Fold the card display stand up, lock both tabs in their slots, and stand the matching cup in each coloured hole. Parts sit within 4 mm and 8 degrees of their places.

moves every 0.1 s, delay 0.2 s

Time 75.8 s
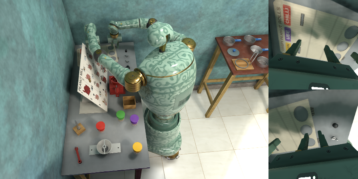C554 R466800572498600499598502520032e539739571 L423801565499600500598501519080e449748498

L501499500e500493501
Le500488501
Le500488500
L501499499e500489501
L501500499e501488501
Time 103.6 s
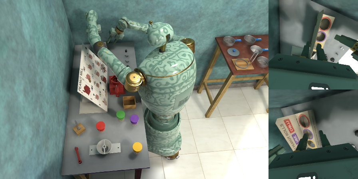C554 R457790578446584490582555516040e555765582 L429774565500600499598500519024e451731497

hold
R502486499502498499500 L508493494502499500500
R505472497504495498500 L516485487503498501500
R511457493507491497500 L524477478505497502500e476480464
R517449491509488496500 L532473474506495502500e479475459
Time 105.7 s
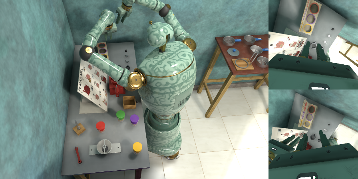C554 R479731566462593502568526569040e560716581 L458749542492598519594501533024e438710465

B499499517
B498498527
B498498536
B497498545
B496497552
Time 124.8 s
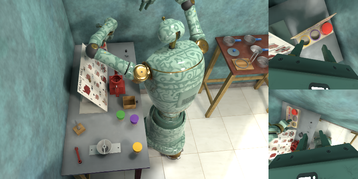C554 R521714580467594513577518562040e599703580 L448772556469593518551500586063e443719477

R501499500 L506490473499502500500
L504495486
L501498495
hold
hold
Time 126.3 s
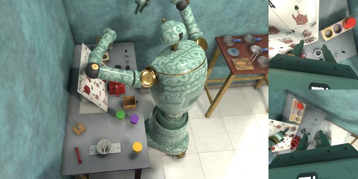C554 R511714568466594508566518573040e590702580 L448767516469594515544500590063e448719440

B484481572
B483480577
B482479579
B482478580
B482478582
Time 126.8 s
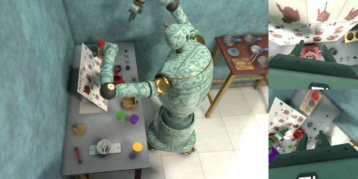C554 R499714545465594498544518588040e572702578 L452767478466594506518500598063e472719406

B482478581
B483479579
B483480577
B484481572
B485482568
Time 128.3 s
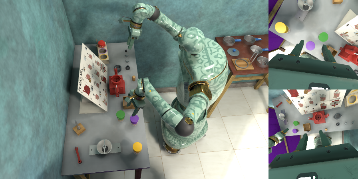C554 R498714484473594478483518597040e536702552 L500766403469594485456500590063e563719355

hold
hold
hold
L502508501500504500503
L505518502500509500515
L507527503500514500500
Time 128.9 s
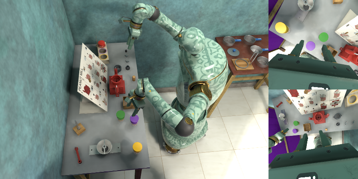C554 R498714484473594478484518597040e536702552 L500766403469594485456500590063e563719355

L509533504500519500506
L509535505500521500500
L509534504500520500500
L507529503500515500500
L504521503501510500500
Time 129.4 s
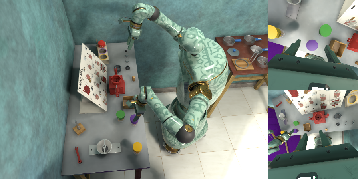C554 R498714484473594478484518597040e536703552 L503781404466594494483500599084e566729350

L502510502
hold
L501500500500500500500
hold
L500500500500500500495
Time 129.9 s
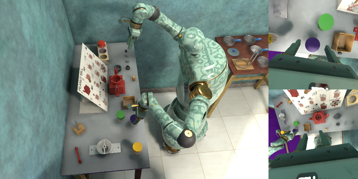C554 R498714484473594478484518597040e536702552 L505791405466594500499500600084e568735348

L500505500
L501511500
L501513500
L501513500
L500512500500500500495
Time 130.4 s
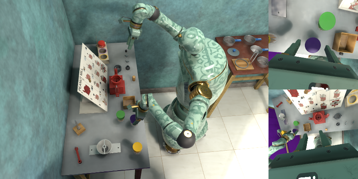C554 R498714484473594478484518597040e536702552 L505795405466594500500500600082e568736348

L500511500
L501506500500500500495
hold
hold
L500499500500500500495
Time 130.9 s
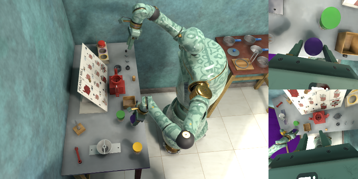C554 R498714484473594478484518597040e536702552 L505800405466594500500500600069e567739348

hold
L500500500500500500495
hold
L501499500500500500495
hold
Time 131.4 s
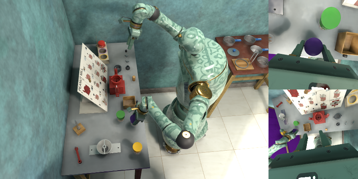C554 R498714484473594478484518597040e536702552 L505800405466594500500500600059e567739348

hold
hold
L500486499500498501500
L499471497500496501500
L497456493500494500500
Re500500500 L495447489500492499500e504477502
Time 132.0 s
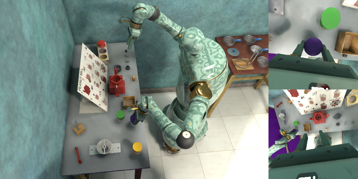C554 R498714484473594478484518597040e536703552 L505798405466594500498500600056e568738348

L493443485499491500500e505473503
L493445484499492500500e502477505
L494454488500494500500
L496466491500496500500
L498482495
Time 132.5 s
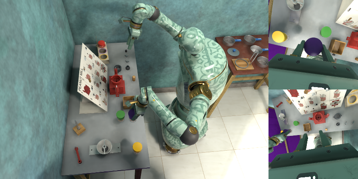C554 R498714484473594478484518597040e536703552 L502771399466594495485500599056e570727349

hold
L500499500
hold
hold
B500500495
B501501487
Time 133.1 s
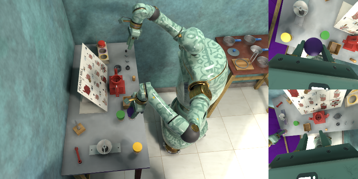C554 R498714484473594478484518597040e536703552 L501761396466594494481500598056e570724350

B501502478
B502502469
B502502460
B503503452
B503504445
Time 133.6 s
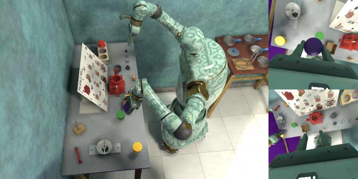C554 R498714493471594480491518598040e540703557 L494762405466594496489500599056e562724353

B504504439
B504504433
B504505428
B504505423
B505505421
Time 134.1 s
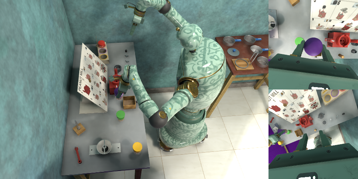C554 R503714520468594487513518597040e556703572 L479762435466594504511500599056e534724368

B505505420
B505505418
B505505418
B505505420
B504505423
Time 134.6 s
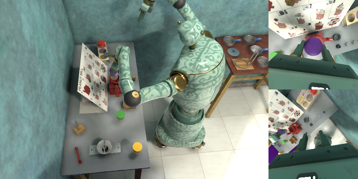C554 R518714553465594497542518589040e584703586 L470762479469594514541500591056e503724398

B504505426
B504505431
B504504436
B503504443
B503503450
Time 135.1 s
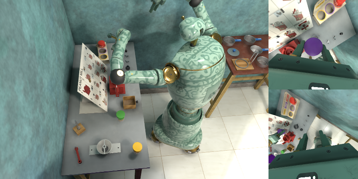C554 R540714578466594507565518574040e614703591 L474762520474594522564500577056e483724434

B502503458
B502502466
B502502475
B501501484
hold
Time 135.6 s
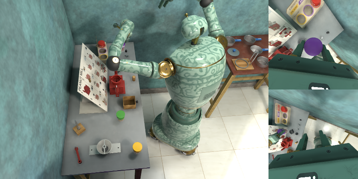C554 R556714589467594512576518562040e633703590 L481761543478594526576500565056e475724458

hold
hold
hold
hold
hold
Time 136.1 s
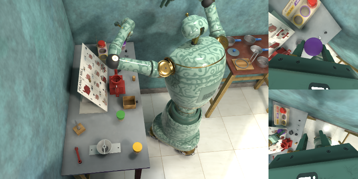C554 R558714590468594513577518561040e636703590 L482762545478594526577500564056e475724462

L489505505500497500500
L476511512500493500500
L462516519500488500500
L453519523500484500500
L449521525500481500500
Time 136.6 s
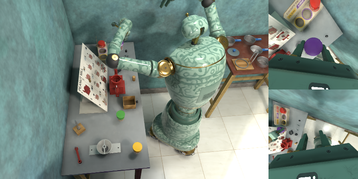C554 R558714590468594513577518561040e636702589 L475765549477594525572500569056e474724464

L448522526500480500500
L450523525500481500500
L453525523500482500500
L463524517501487501500
L475521512501492501500
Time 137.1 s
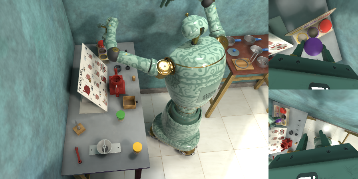C554 R558714590468594513577518561040e636702589 L449777562471595514545500589056e475728481

L488512506
hold
hold
hold
L499504499
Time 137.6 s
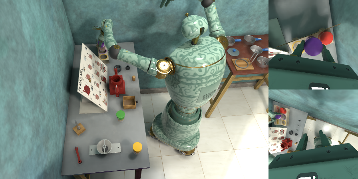C554 R558714590468594513577518561040e636702589 L440785567469595511535500593056e476732491

L499509498
L500511498
L501510499
L500512500
L500515500
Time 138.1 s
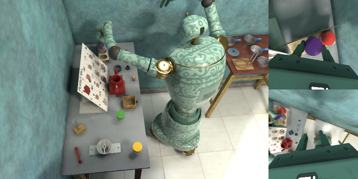C554 R558714590468594513577518561040e636703590 L439789566469594512536500593056e476734490

L500517499e499505501
L501517499e500502500
L501514499e500503501
L501510500e500504501
L500506499e499505501
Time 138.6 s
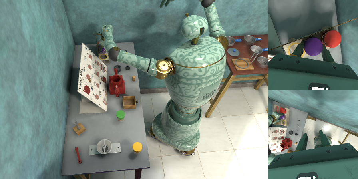C554 R558714590468594513577518561040e636703589 L439797567469594511536500593056e475736491

hold
hold
hold
L500500500500500500507
hold
hold
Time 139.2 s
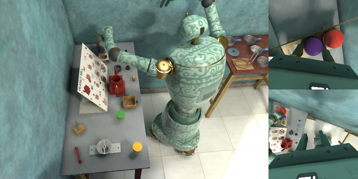C554 R558714590468594513577518561040e636703589 L439800566469594512536500593063e475738491

hold
L501493499
L501484499
L500478500
L500476500
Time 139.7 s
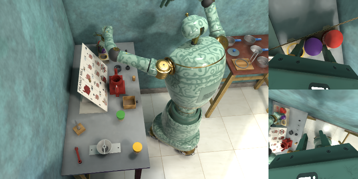C554 R558714590468594513577518561040e636703590 L439798566469594511536500593063e475738491

L501482499
L500491499
hold
hold
L501499500
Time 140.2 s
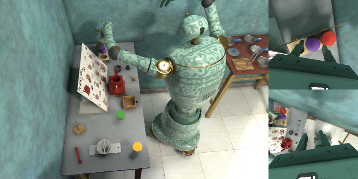C554 R558714590468594513577518561040e636703590 L439790566469594512536500593063e476734490

hold
hold
L501499500
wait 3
L510491501500501501500
L520482501500503501500
L529473497500507500500
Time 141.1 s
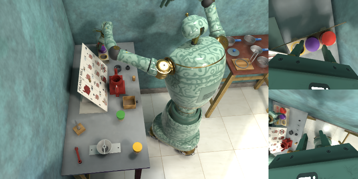C554 R558714590468594513577518561040e636703590 L440789567469594511536500593063e476734490

L534467491500509500500
L535464484500510500500
L532466478500510499500
L525473480499507499500
L518480487499504500500e502488487
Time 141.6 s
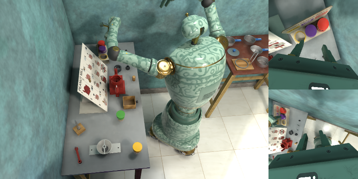C554 R558714590468594513577518561040e636703590 L456773562470594517549500587063e475727482

L511489494
hold
hold
hold
L500499499
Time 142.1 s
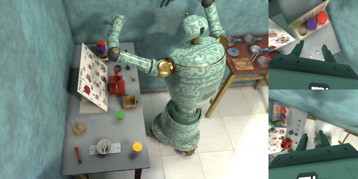C554 R558714590468594513577518561040e636703589 L462766558471594518554501584063e475723476

hold
hold
L500499499
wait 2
L500500499
B500500504
B499499512
B499499521
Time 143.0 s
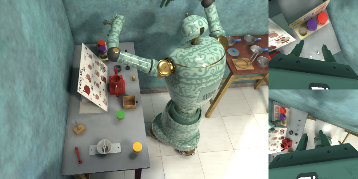C554 R558714590468594513577518561040e636703589 L462766557471594517553501585063e475723476

B498499529
B498498537
B497497545
B497497552
B497497558
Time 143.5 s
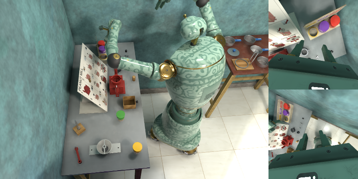C554 R547714583466594510570518569040e627703591 L455766540470594514544501590063e477723463

B497497563
B496496568
B496496574
B496496578
B496496580
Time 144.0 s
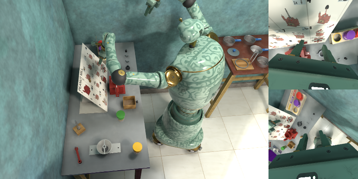C554 R526714564465594501552518583040e603703590 L447766501467594507522501597063e485723432

B495496582
B495495583
B495495583
B496496581
B496496579
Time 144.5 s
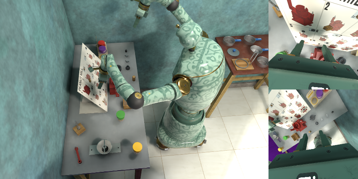C554 R507714531466594491525518595040e572703580 L450766447467594497491500600063e507723394

B496496576
B496496574
B496496569
B496496564
B497497558
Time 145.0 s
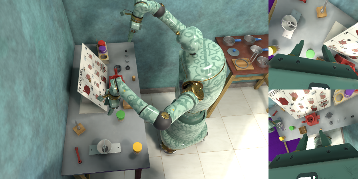C554 R498714497470594481496518598040e546703562 L468766400469594487463500593063e538723365

B497497552
B497498545
B498498537
B499499528
B499499521
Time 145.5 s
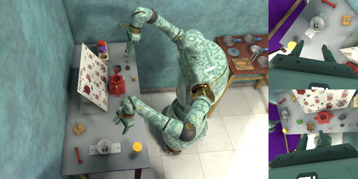C554 R498714473475594476477518596040e531703544 L488766372472594481445501584063e566723351

B499499512
hold
hold
hold
hold
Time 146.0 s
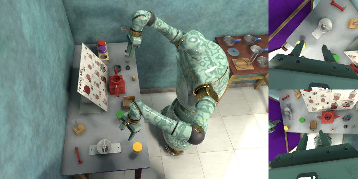C554 R499714466476594475472518594040e527703538 L494766365473594480441501581063e575723347

hold
hold
hold
L506508498500497500503
L513517495500492500515
L520526492500487500500
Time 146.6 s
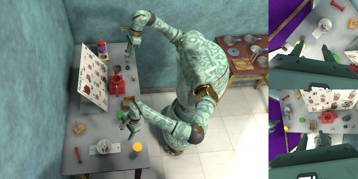C554 R498714466476594475472518594040e527703539 L494767365473594480441501580063e575723347

L524533490500482500506
L526536490500480501500
L525536491500481501500
L518529494500486500500
L511522496500491499500
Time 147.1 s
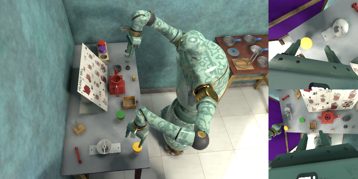C554 R498714466476594475472518594040e527703539 L505783360479594472420500560084e581728343

L505511498
hold
hold
hold
L502505499500500500495
L504511498
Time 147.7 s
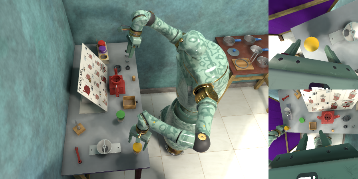C554 R498714466476594475472518594040e527703539 L509791359483594470414500550084e583732341

L504513498500500501495
L502512500
L501511500500500500495
L500510500
L500506500
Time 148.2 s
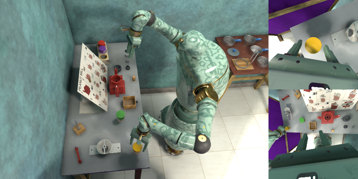C554 R498714466476594475472518594040e527703539 L511796358482594470414500550075e584734341

L501502500
hold
L501499501500500500495
L500499500
L500499500500500500495
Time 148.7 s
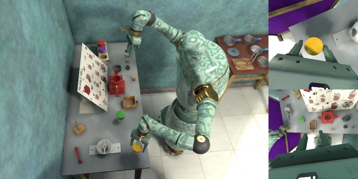C554 R498714466476594475472518594040e527703539 L511799358483594470414500550070e583735341

hold
L501499500500500500495
hold
L500500500500500500497
hold
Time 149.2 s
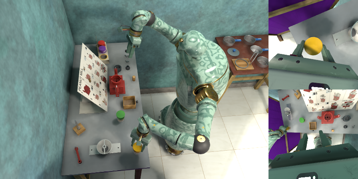C554 R498714466476594475472518594040e527703539 L511799358483594470414500550056e583735341

hold
hold
L501487500
L501472500
L501456501
L501446501e503478504
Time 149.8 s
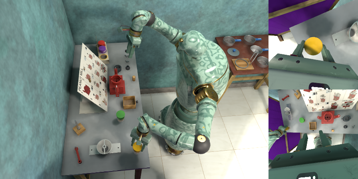C554 R498714466476594475472518594040e527703539 L511796358483594470414500550056e583734341

L500443500e503475505
L500445500
L501455500
L501466500
L500482500
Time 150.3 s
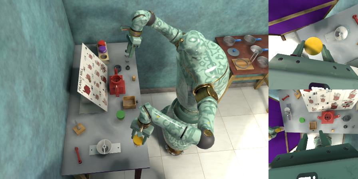C554 R498714466476594475472518594040e527703539 L511768358483594471414500550056e585724342

hold
hold
hold
hold
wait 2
L500500501
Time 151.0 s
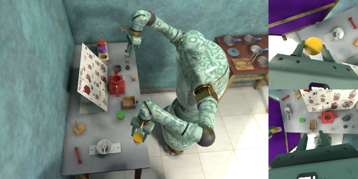C554 R498714466476594475472518594040e527703539 L511761358483594470413500550056e585720344

hold
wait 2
B500500498
B500500492
B501501484
B502502475
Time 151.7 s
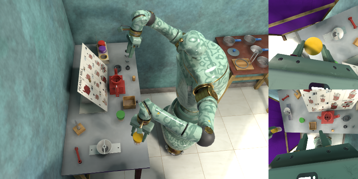C554 R498714467476594475472518594040e527703539 L510762358483594471414500551056e585720344

B502502467
B503502459
B503502452
B503502444
B504503438
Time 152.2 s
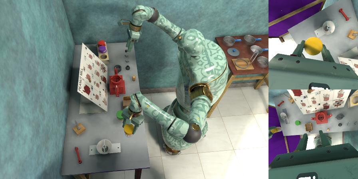C554 R497714481473594478483518597040e533703548 L496762372479594473420500560056e570720348

B505503433
B505503428
B505503424
B505504421
B505504419
